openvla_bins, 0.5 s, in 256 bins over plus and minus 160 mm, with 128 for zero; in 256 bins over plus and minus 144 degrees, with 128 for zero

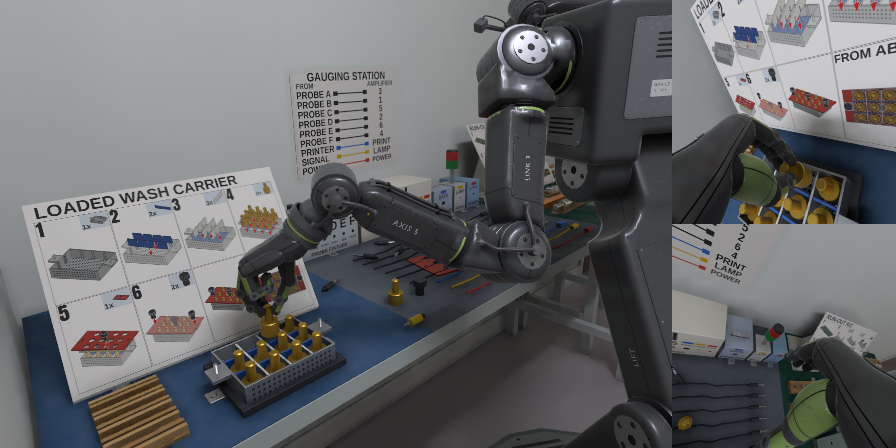R 414 -326 1111, 6 96 29, -14 -27 95, 96, tips 15 -12 123, 21 106 124, 4 106 125, -13 107 122, -28 104 102. L -105 131 670, 0 95 30, 99 4 -11, 5, tips 14 -38 123, 23 -57 125, 6 -59 125, -10 -43 56, -22 -41 51. Base. Camera 394, -6 -96 -29

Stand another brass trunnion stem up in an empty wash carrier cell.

128 128 128 128 128 128 255 128 128 128 128 128 128 128 128 128 128 128 128 128 128 128 130 151 136 128 128 128 0 128 128 128 128 128 128 128 128 128 128 128 128 128 128 128 128 128 128
